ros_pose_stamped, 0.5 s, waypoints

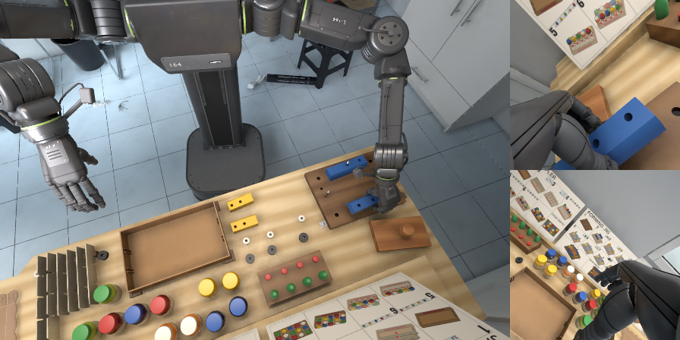R 522 -179 362, 0 0 -100, 97 26 0, 81, tips 13 -10 103, 18 89 104, 3 90 105, -11 90 102, -24 88 86. L 518 506 38, -11 -3 -99, -95 -29 12, 31, tips 11 -1 105, 18 -45 106, 4 -45 106, -8 -36 47, -18 -35 43. Base. Camera 759 122 845, -44 3 -90, 8 100 -1
right_pose: {position: {x: 0.5215, y: -0.1789, z: 0.3620}, orientation: {x: -0.607, y: -0.794, z: 0.002, w: 0.001}}
right_gripper: {position: 0.0806}
right_thumb: {thumb_x: 0.0125, thumb_y: -0.0104, thumb_z: 0.1033}
right_index: {index_x: 0.0177, index_y: 0.0891, index_z: 0.1042}
right_middle: {middle_x: 0.0033, middle_y: 0.0897, middle_z: 0.1053}
right_ring: {ring_x: -0.0105, ring_y: 0.0900, ring_z: 0.1022}
right_little: {little_x: -0.0236, little_y: 0.0879, little_z: 0.0857}
left_pose: {position: {x: 0.5184, y: 0.5057, z: 0.0381}, orientation: {x: 0.803, y: -0.593, z: -0.038, w: 0.045}}
left_gripper: {position: 0.0311}
left_thumb: {thumb_x: 0.0114, thumb_y: -0.0012, thumb_z: 0.1046}
left_index: {index_x: 0.0183, index_y: -0.0445, index_z: 0.1057}
left_middle: {middle_x: 0.0045, middle_y: -0.0453, middle_z: 0.1058}
left_ring: {ring_x: -0.0081, ring_y: -0.0357, ring_z: 0.0473}
left_little: {little_x: -0.0182, little_y: -0.0347, little_z: 0.0430}
base: {forward: 0.0000, left: 0.0000, turn_left: 0.000}

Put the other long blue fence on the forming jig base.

right_pose: {position: {x: 0.5214, y: -0.1790, z: 0.3620}, orientation: {x: -0.607, y: -0.794, z: 0.001, w: 0.002}}
right_thumb: {thumb_x: 0.0125, thumb_y: -0.0103, thumb_z: 0.1033}
right_index: {index_x: 0.0178, index_y: 0.0890, index_z: 0.1043}
right_middle: {middle_x: 0.0033, middle_y: 0.0896, middle_z: 0.1053}
right_ring: {ring_x: -0.0106, ring_y: 0.0899, ring_z: 0.1022}
left_pose: {position: {x: 0.5188, y: 0.5059, z: 0.0241}, orientation: {x: 0.803, y: -0.593, z: -0.038, w: 0.045}}
left_gripper: {position: 0.0161}
left_thumb: {thumb_x: 0.0127, thumb_y: -0.0200, thumb_z: 0.1046}
left_index: {index_x: 0.0166, index_y: -0.0320, index_z: 0.1003}
left_middle: {middle_x: 0.0044, middle_y: -0.0397, middle_z: 0.1032}
left_ring: {ring_x: -0.0082, ring_y: -0.0350, ring_z: 0.0478}
left_little: {little_x: -0.0180, little_y: -0.0348, little_z: 0.0430}
base: {forward: 0.0001, left: 0.0000, turn_left: 0.000}
